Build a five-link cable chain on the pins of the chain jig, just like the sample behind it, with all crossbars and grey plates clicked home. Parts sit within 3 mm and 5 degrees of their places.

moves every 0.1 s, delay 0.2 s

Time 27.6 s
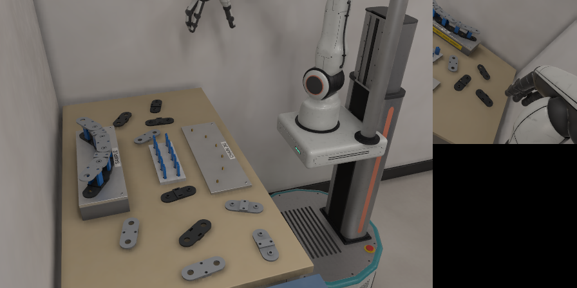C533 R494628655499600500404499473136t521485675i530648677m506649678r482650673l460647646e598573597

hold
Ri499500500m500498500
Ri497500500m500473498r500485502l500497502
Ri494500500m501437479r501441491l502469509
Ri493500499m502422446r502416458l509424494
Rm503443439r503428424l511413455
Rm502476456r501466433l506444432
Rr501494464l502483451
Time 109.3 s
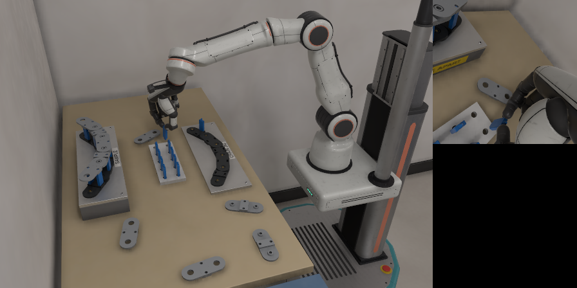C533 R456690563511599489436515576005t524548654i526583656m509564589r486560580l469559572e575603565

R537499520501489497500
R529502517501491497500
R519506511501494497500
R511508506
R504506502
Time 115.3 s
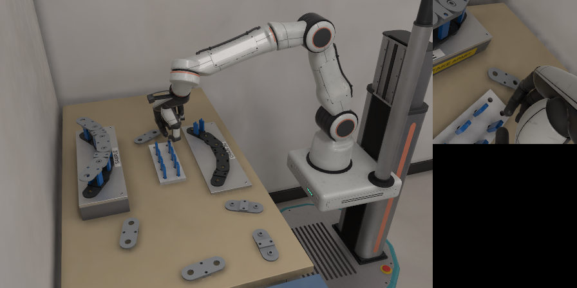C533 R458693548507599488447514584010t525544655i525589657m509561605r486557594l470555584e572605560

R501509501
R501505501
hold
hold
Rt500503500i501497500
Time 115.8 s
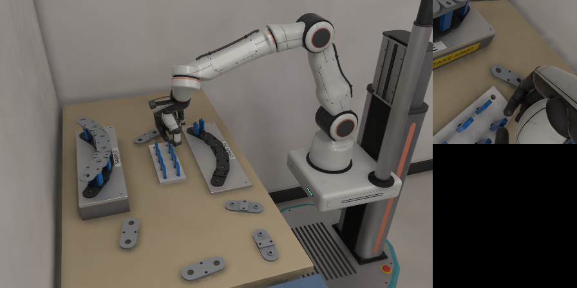C533 R458698549508599488445514583010t525544655i525589657m509561605r486557594l470555584e572605560

Rt500505500i501495500
Ri501494500
Rt499503500i500494500
Rt500499499i500498499
Rt500502498i500497498m500500498r500500498l500500498
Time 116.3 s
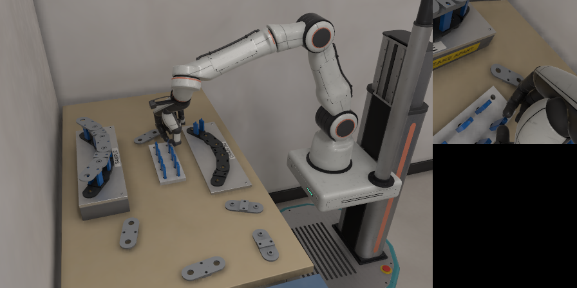C533 R458697549508599488445514583005t525547655i525585657m509561605r486557594l470555584e572605560

Rm500500496r500500496l500500497
R501495500t501505498i501496498m500500495r500500496l500500496
R501491500m500500496r500500496l500501497
R500489501m500500496r500501496l500501497
R500490501t500505499i500496499m500500496r500501496l501501497
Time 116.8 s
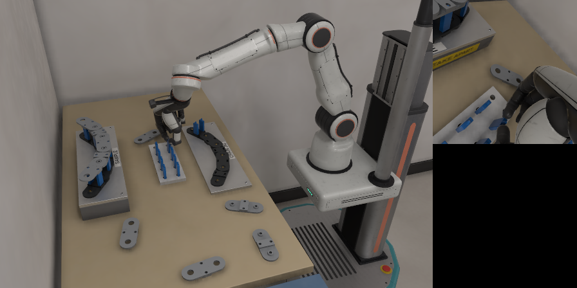C533 R458696549508599488445514583004t524548654i526583656m509562601r486557590l470556581e572605560

R501493501t501506498m500500496r500501496l501501497
Ri501494498m500500496r499501496l500501497
Rt501507497i501493497m500501496l500501497
Rt501508497r499501497
R501499501i501492497m500501497r500501497l500501498
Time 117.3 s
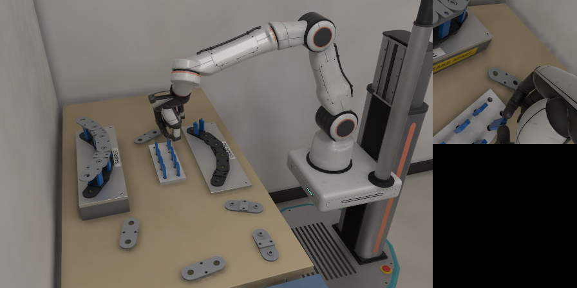C533 R458693549508599488445514583003t524548655i526583657m509562595r486559584l469558576e573604560

R505495503500499500500
R511492506m500501497r500502498l500501498
R521492510500497499500
R529495515500496498500
R538496520500495498500
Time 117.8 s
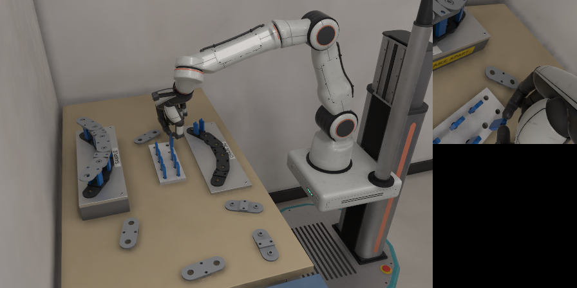C533 R461691550508599488444514582004t524548655i525583657m509563590r486560581l469559573e576603561

R544495523500494498500
R547495524500494497500
R546496524500494496500t502509496i501493496r500501499
R539499520501494497500
R533501517501495497500
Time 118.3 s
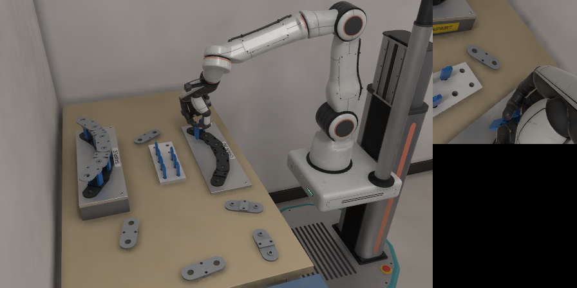C533 R484689562513599489436517575004t523548655i525582657m509564589r486561580l469559573e597598568

R521506511
R512509506
R505507502
hold
hold
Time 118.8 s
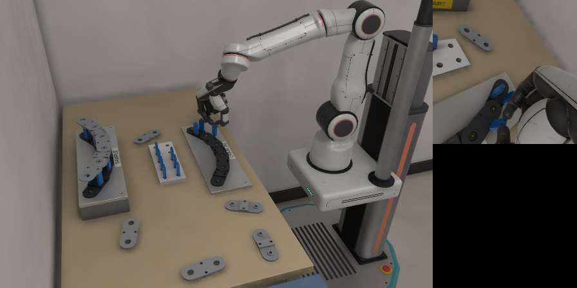C533 R497692568516598490432518572004t523548655i525583657m509564589r486562580l469559572e612598571

hold
hold
hold
R499500500
hold
R500499500
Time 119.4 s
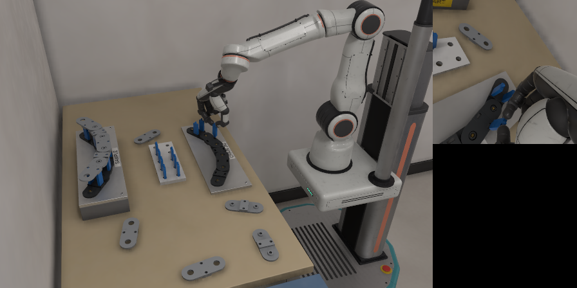C533 R497692568516598491433518572004t523548655i525583657m509564589r486562580l469559572e612598571

Rt503509496i501494497
hold
R500501500499501500500
R500502500498504499500
R501503500498504498500
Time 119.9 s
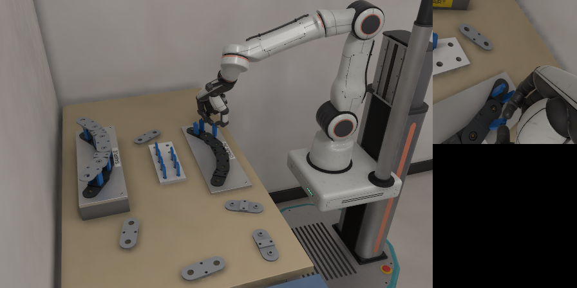C533 R497692568516598490433518572004t524548655i525583657m509564589r486562580l469559572e611598571

R501504500499502499500
R500505501
R500505501
R500504500
hold
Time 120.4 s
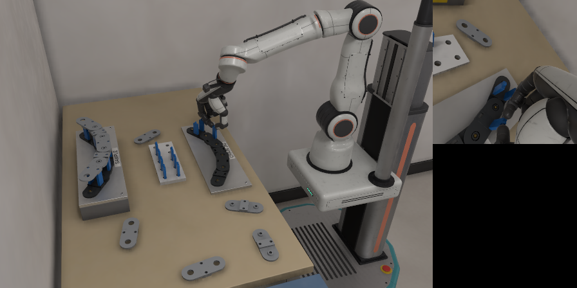C533 R497694568517598488436521574004t524548655i525583657m509564589r486562580l469559572e610598571

hold
R501503501t503510495i502492496
R502506501t503512495i502491496
R502508500500499500500
R502510500
hold
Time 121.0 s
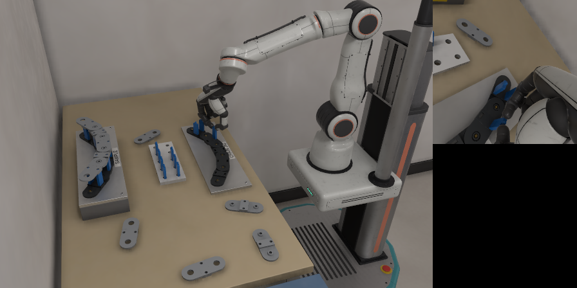C533 R497695568517598488436520574005t525547654i526583656m509564589r486562580l469559572e609598571

R502508500t501512496i502490496
R501504500
R501500500t501509497i501492497
R500500500t500503499i500497499
R500500500t500499499i500500499
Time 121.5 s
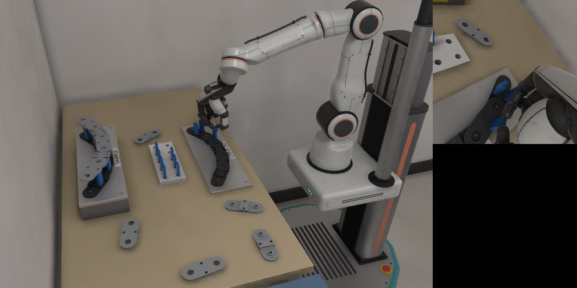C533 R497695568516598487435520574005t525547654i526583656m509564589r486562580l469559572e610598571

Rt500498499i500501499
Rt501497500i500503500
Rt500497500i499503500
Rt500497500i499504500m500500501r500500501l500500501
Rt500499500i499504500m500499507r500500504l500499502
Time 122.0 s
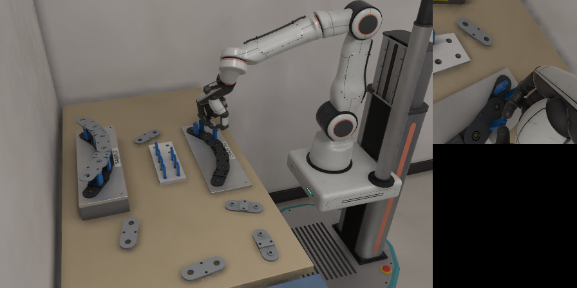C533 R497695568517598488435521574007t525546654i526584656m509564589r486562580l469559572e610598571

Rm500499508r500497508l501497507
Rm500500508r500494507l501498504
Rm499500508r500497508l501498507
Rm499499507r500499506l501499506
Rm500500503l501499506
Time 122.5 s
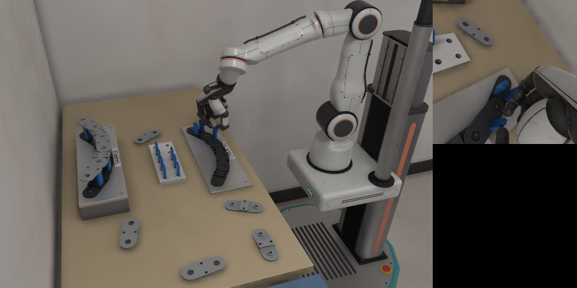C533 R497695568517598488435521574011t525544654i525589656m509563597r486558587l469557578e610598571

Rm500500503r500500503
hold
R501498500
R501492500
R498485500
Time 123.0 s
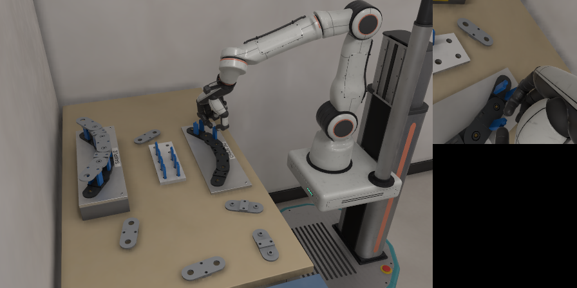C533 R497695568517598488435521574011t525544654i525590656m509562605r486557594l470555584e610598571

R488481495500501500500
R477481489500502501500
R464488483501503501500
R454495478501504502500
R448499476500505503500
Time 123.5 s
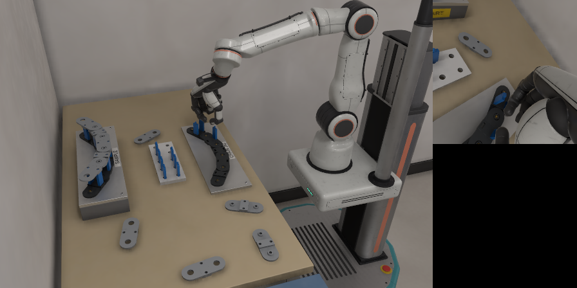C533 R490687565516598488437520575011t525544654i525590656m509562605r486557594l470555584e606598570

R447499475500505503500
R448500475500505503500
R449502476500505504500
R456506480500505504500
R466510484500503503500
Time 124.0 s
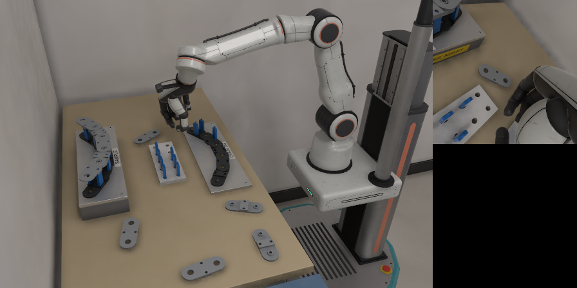C533 R461686552511599488444516581011t525544654i525590656m509562605r486557594l470555584e579602563

R479513490
R490514495
R497508499499500502500
hold
hold
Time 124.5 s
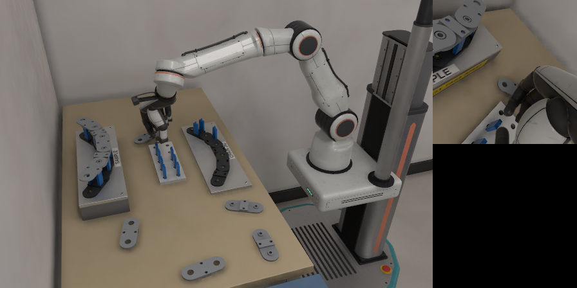C533 R448693545509599488446515583011t525544654i525590656m509562605r486557594l470555584e563610557

hold
R500504501500500501500
R501509501
R501511501
R501509501
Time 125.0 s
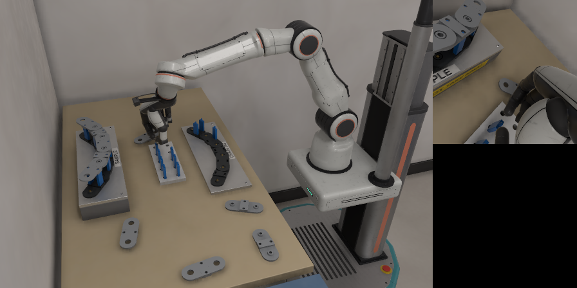C533 R447694545507599488446514583011t525544654i525590656m509562605r486557594l470555584e563609557

R501505501
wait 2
Rt500503500i500497500
Rt499505500i500495500
hold
Rt500503500i501495500
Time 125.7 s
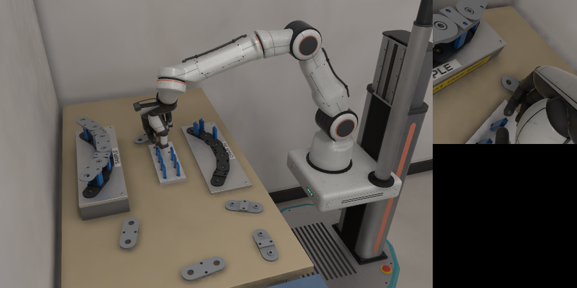C533 R447697545507599488446514583010t525544654i525589656m509562605r486557594l470555584e563610557

Rt500498500i500499500
Rt501501499i501497498m500500499r500500499l500500499
Rm500500496r500500496l500501497
R501496501t500504499i500496498m500500495l501500496
R501491501t500503499m500500495r500500496l501501496
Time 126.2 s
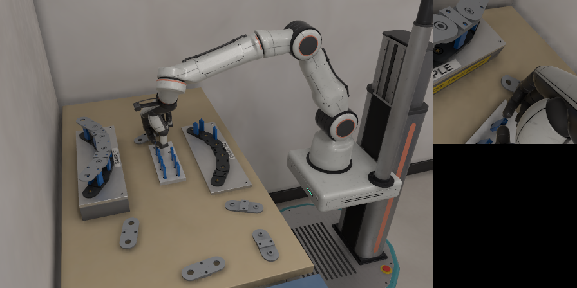C533 R447697545507599488446514583006t524547654i525585657m509562605r486557594l470555584e563610557

R500488500m500500496r500501496l500501497
R500489500t501504498i501496499m500500496r500501496l500501497
R501494500t501505498m500500496r500501496l500501497
R501498501500499500500t501506498i501495499m500500496r500501496l500501497
Rt501504499i500497499m500500496r499501496l500501497
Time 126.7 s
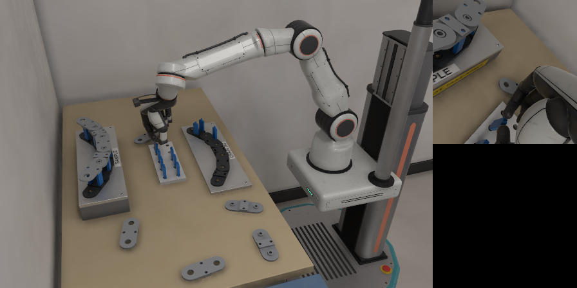C533 R447693545507599488446514583004t524548654i526583656m509562597r486558587l470557579e563609557

Ri500498499m500501497
R502498501r499501498
R506495502m500501500
R512492505r500501500
R522492510500498499500
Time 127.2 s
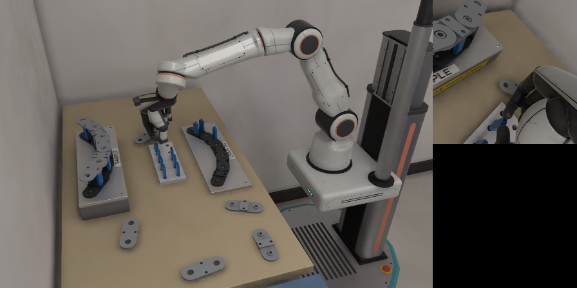C533 R448693545507599488446514583004t524548655i526583656m509563592r486559582l469558575e563609558

R533494515501497499500
R542496518501497499500i500497499
R549496521501497498500t501504498i501496499m500500499r500501499l501500499
R551496522501496497500t501505498m500500498r500501498l500501498
R550496521501496497500t501506497i501495498
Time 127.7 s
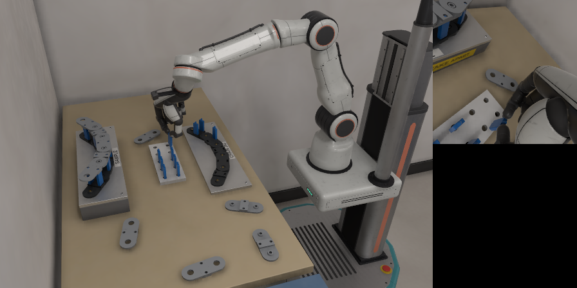C533 R462690551508599489443514581004t524548655i525583656m509563592r486559582l469558575e578603562

R545498519501496497500t501507497i501494498m500501498r500501498
R537501516501497497500i501494497
R524506510
R513509505t501509497i501493497
R505507502t501509496
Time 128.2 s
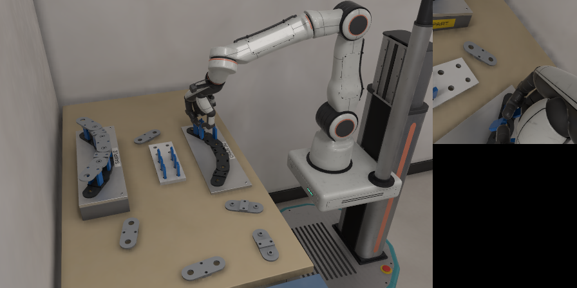C533 R487690562512599491437514577004t524548655i526583657m509564590r486561580l469559573e602598569

R502503501501500499500t501506497i500495498m500500499r499501499l501500499
Rt501504498i500497499m500499500l501500500
Rm500499501r500500501l501500501
Rm500499502r500499502l501499502
R500501501499500500500m500500502
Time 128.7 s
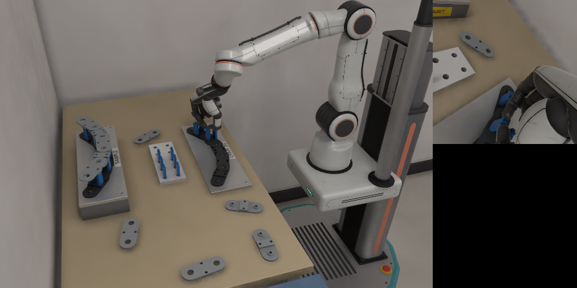C533 R491692563513599492437514577004t524548655i525583657m509564589r485561580l469559572e605598570

R499503502498501500500
R500504501
R500504500
R500504500
R500504501
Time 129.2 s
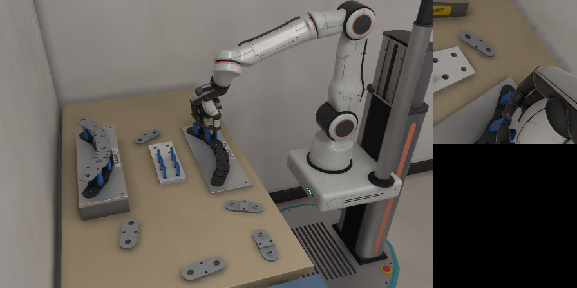C533 R491694564513599490438516577004t524548655i525583657m509563591r486560582l469558574e604598570

hold
Ri501496499m500500501
Rt502506497i501496498m501500500
Ri501495498m500500499r500501499l500501499
Rt502508496i501493497
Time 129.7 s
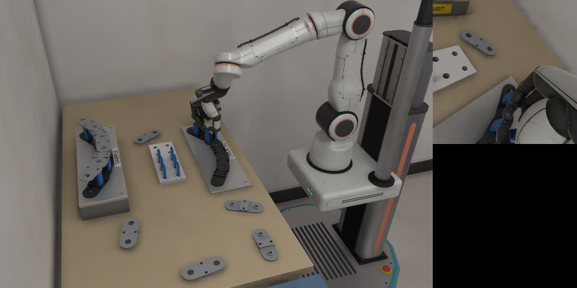C533 R490695564513599490438516577004t524548655i525583657m509563592r486560582l469558574e604598570

R502503500t502511495i501491496m500500498r500501498
R502506500500501500500t502512495i502490496
R502508500l501500499
R503510500500501500500m500501499
R503510500
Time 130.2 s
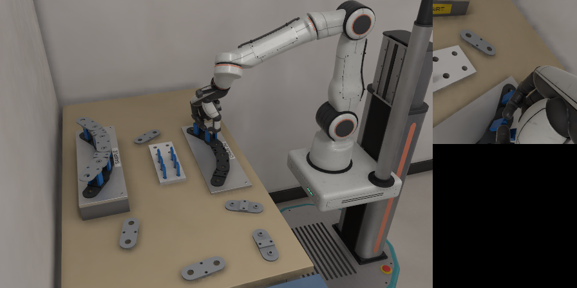C533 R490695564512599490438515577004t524548654i526583656m509563590r486561580l469559573e604598570

hold
R501504500
R500500500t501509498i501492497
R500499500t500503499i500497499
Rt500499499i500500499
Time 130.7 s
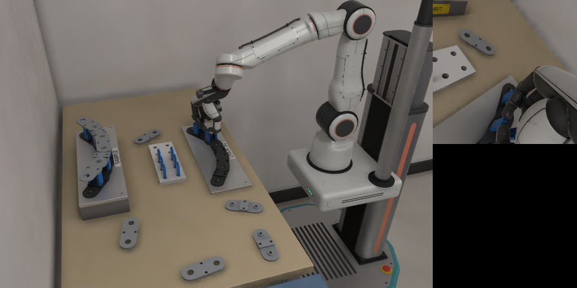C533 R491696564512599490439515578004t524548654i526583656m509564589r486561580l469559572e604598570

Rt500498499i500502500
Rt500497499i500503500
Ri500503500
Rt501497500i500503500
Rt500499500i499504500m500498506r500499502l500498504
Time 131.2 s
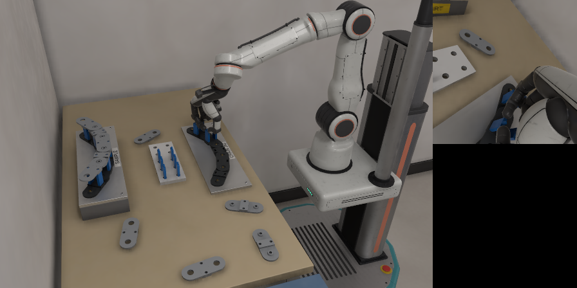C533 R491695564512599490439515578008t524546654i526585657m509564589r486561580l469559572e604598570

Rt500500501m500499508l500498505
Ri499503500m500499507r500499502l501498505
Rm500500504r500499503l501500502
Rl501500502
Rr500499503
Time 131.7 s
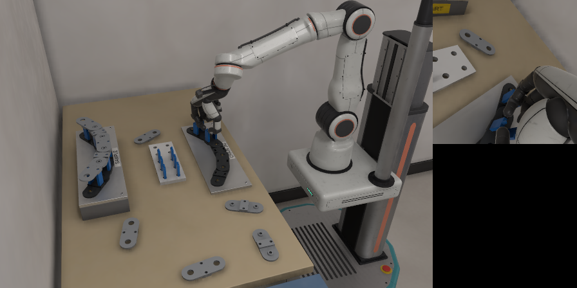C533 R491695564512599490439515578010t524544654i525588656m509563597r486560582l469557577e604598570

Rr500499503
Ri499502501
R500499501
R500493501
R499487500500501500500i500502501
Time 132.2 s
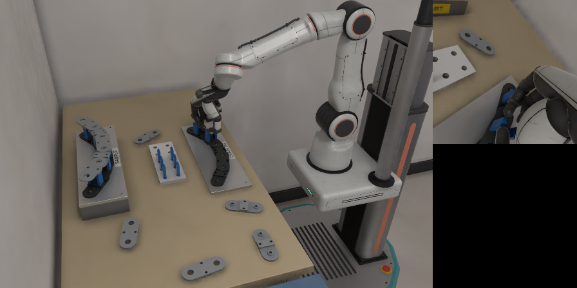C533 R491695563512599490439515578010t524544655i525589656m509563598r486558587l469557579e604598570

R492485493i501500500m500499502r500500502l501499502
R482487484500502500500t500499500i500499500m499499505r500500503l500500502
R472492475500503501500i500499499m499499506r500498504l500500502
R464497469499504501500r500500503l500500502
R461500466499504501500m500500503r500500503l500500502
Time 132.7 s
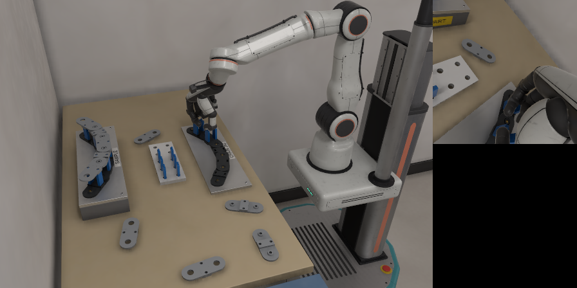C533 R485689559511599490441515579010t524544655i525590657m509562601r486558589l469556581e601598569

R462501467499503502500r500500503l501500502
R467502471499503502500l501500502
R474504477499503502500m500501501l501499501
R483508485499502502500l500499501
R491510492l500499501
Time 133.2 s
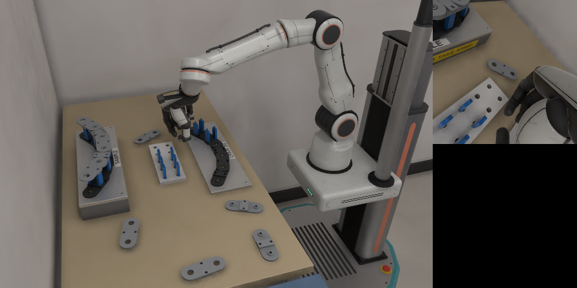C533 R465690541509599489447514583011t524544655i525590656m509561605r486557594l470556584e578603560

R497506498
hold
hold
hold
hold
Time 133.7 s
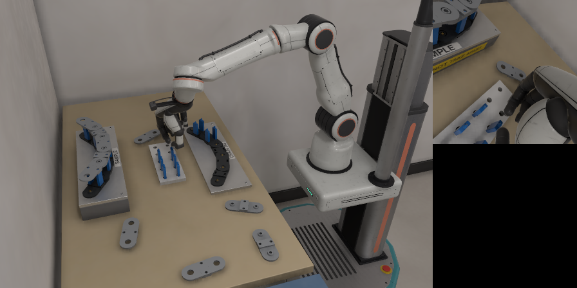C533 R461693538508599488447514584011t524544655i525590656m509562605r486557594l470555585e573605557

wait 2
R502504500500499500500
R502508500499498500500
R502510500499498501500
R501508501500499501500
R501505500
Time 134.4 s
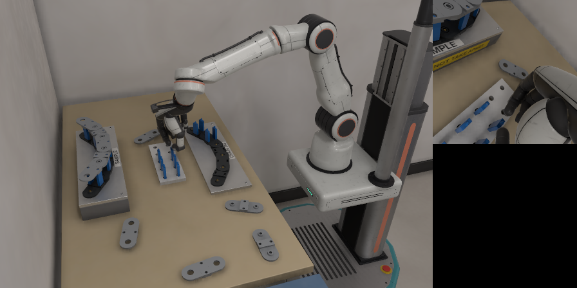C533 R461695538508599487446515583011t524544655i525590656m509562605r486557594l470555585e573605558

hold
R501499501
Rt500503500i500497500
Rt500505500i500495500
hold
Ri501495500
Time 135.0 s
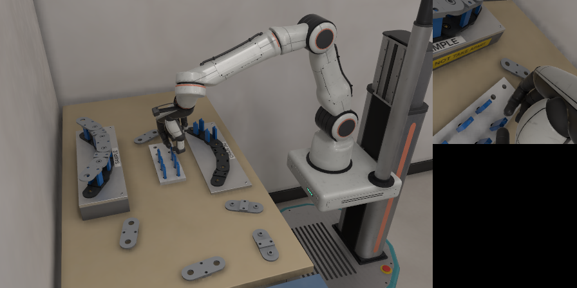C533 R461697538507599488445514582011t524544655i525590656m509562605r486557594l470555585e573605557

Rt501497500i501495500
Rt501500499i501498499m500500499r499500499l500500499
Rt501502498i500498498m500500496r499501497l501501497
R501495501t500504498m500499495r500500496l501501496
R501491501t500505499i500497499m500500495r500500496l501501496
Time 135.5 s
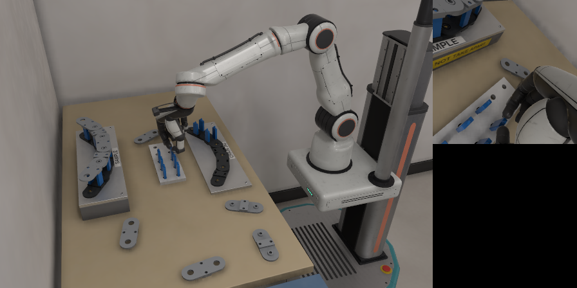C533 R461697538507599488445514582006t524546655i526583657m509562605r486557594l470555585e573605558

R500488500m500500496r500500496l500500496
R500489500i500496499m500500496r500500496l500501497
R501494501t501505498i501495498m500500496r500501496l500501497
R501498501t501506498m500500496r500501497l501501497
Rt501507498i501494498m500501496r500501497l500501497
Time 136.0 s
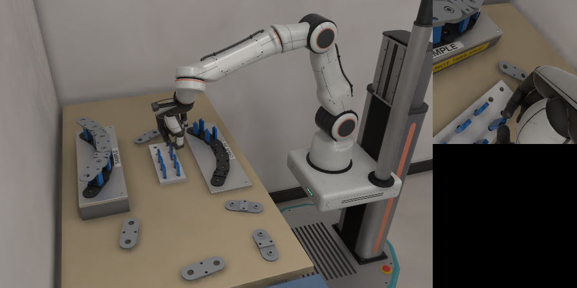C533 R461693538507599488445514583003t524548654i525584656m509562598r486557587l470557579e574604558

Rt501508497m500501496r500501497l500501497
R502499501i501493497m500501497r500501497
R506495502t501508496m500501497r499501497l500501498
R512492504
R523492508500501499500i501492497m500501498r499502498
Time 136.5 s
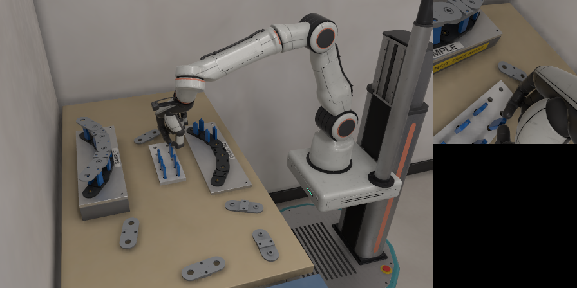C533 R462693538507599488445514582004t524548655i525584657m509563592r486558582l469558574e574604558

R534494511499502498500
R544495514499502497500
R550496516500502497500
R552496517500502497500
R551496517500501497500
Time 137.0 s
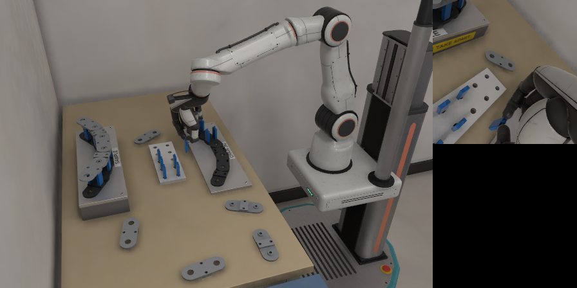C533 R476690542509599486447516583004t524548655i525583657m509564589r485560580l469559573e587600563

R546498515500501496500
R538501512500502496500
R525507508
R514510505
R506507502
